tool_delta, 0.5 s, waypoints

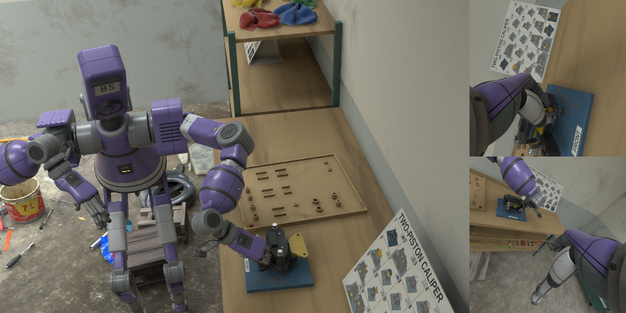R -469 925 1148, 1 100 0, 83 -1 -56, 96, tips 15 -12 123, 21 106 124, 4 106 125, -13 107 122. L -7 1119 1127, 28 87 41, -87 4 49, 7, tips 16 -30 124, 16 -63 126, 6 -43 71, -10 -40 64. Base. Camera 2014, -4 55 83, 100 7 0

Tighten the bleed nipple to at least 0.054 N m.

R500500500 L500501499503499504493t499494501i501509499m500499503r500500502 B500500500
